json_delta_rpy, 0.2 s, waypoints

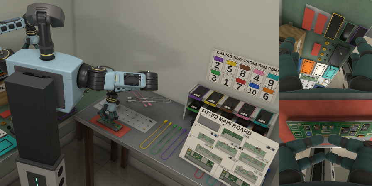R 303 -199 878, -27 10 -96, -34 -94 0, 6, tips 19 -10 110, 19 12 110, -19 8 109, -19 -8 108. L 418 320 1177, 0 0 -100, 0 -100 0, 112, tips 19 66 131, 19 -66 131, -19 -66 131, -19 66 131. Base. Camera -1015 -670 1982, 83 18 -53, 25 -96 7

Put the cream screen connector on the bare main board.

{"right": {"position": {"x": 0.0, "y": 0.0, "z": -8.4}, "rotation": {"roll": 0.0, "pitch": 0.1, "yaw": 0.0}, "grip": 0.03, "thumb": {"thumb_x": 0.0, "thumb_y": 0.5, "thumb_z": -1.1}, "index": {"index_x": 0.0, "index_y": -1.5, "index_z": -1.0}, "middle": {"middle_x": 0.0, "middle_y": -0.1, "middle_z": -0.2}, "ring": {"ring_x": 0.0, "ring_y": 0.2, "ring_z": -0.3}}, "left": {"position": {"x": 0.1, "y": 0.0, "z": -0.1}}, "base": {"forward": 0.0, "left": 0.1, "turn_left": 0.0}}
